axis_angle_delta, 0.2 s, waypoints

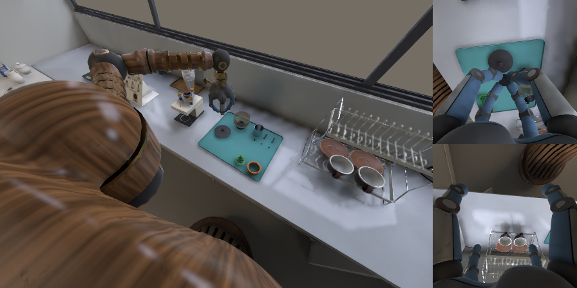R 365 -469 1302, 0 0 -100, 61 79 0, 195, tips 0 -110 179, 109 0 179, 0 109 179, -109 0 179. L 642 388 1073, 7 -1 -100, 78 63 5, 19, tips 0 19 178, 20 0 178, 0 -19 178, -19 0 179. Base. Camera 94 41 1651, 47 33 -82, 57 -82 0

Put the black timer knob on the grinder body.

right rotation: 0.12 0.15 0.98 0.4; middle: 0.0 0.0 0.0; ring: 0.0 0.0 0.0
left position: -1.2 5.2 1.0; rotation: 0.20 0.16 0.97 2.1; gripper: 0.5; thumb: 0.0 -1.1 -0.6; index: -1.7 0.0 -0.9; middle: 0.0 1.7 -0.9; ring: 1.7 0.0 -0.9
base: 0.0 0.0 0.0
